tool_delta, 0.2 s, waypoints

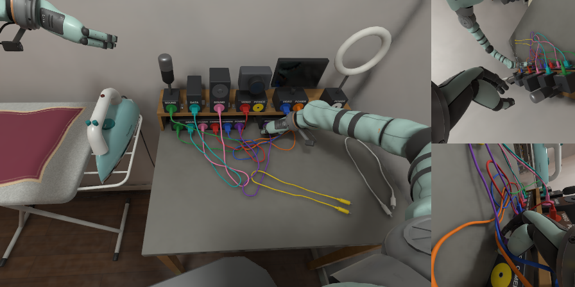R 222 594 517, -1 90 44, -100 0 -2, 0, tips 15 31 90, 16 45 92, 6 38 52. L -237 227 465, 45 53 72, -85 0 53, 20, tips 13 -23 105, 18 -55 105, 4 -56 105. Base. Head -19 46. Camera 608, 3 79 62, 100 -3 0

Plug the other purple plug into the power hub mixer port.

R493500503499501500501t501506498i501494497m500500500 L500500501500500500501t500500500i500500500 B500500500
